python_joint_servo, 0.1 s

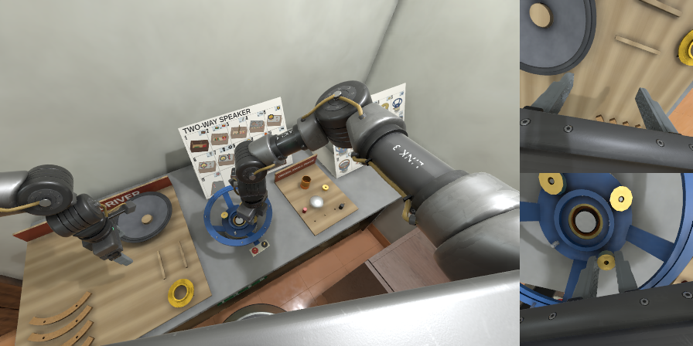R joints 83 0 -123 88 -57 -6 -52, 458 -39 85, 0 0 -100, 77 -63 0, 23. L joints 85 53 -118 117 -62 -17 86, 398 354 132, 0 0 -100, -91 -42 0, 88. Torso joints 878. Base. Camera 124 -11 767, 61 -9 -79, -15 -99 0
right.servo_j([1.451, -0.006, -2.155, 1.537, -0.987, -0.099, -0.907])
right.gripper.move(0.023)
left.servo_j([1.488, 0.917, -2.065, 2.046, -1.085, -0.296, 1.506])
left.gripper.move(0.088)
torso.move(0.878)
base.move(0.000, 0.000, 0.000)

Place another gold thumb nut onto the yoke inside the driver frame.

right.servo_j([1.428, -0.009, -2.165, 1.514, -0.974, -0.109, -0.923])
right.gripper.move(0.000)
